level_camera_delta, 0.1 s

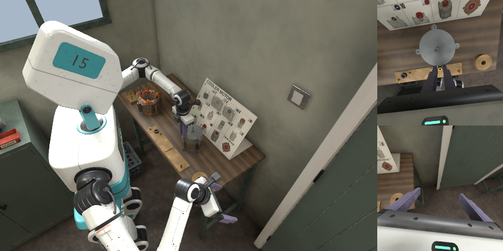R 145 869 390, 58 79 19, 32 0 -95, 128. L -27 959 825, 0 100 0, 58 -1 -82, 18. Camera 1891, 0 73 68, 100 0 0

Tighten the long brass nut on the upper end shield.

R500500500 L500500500500444500499
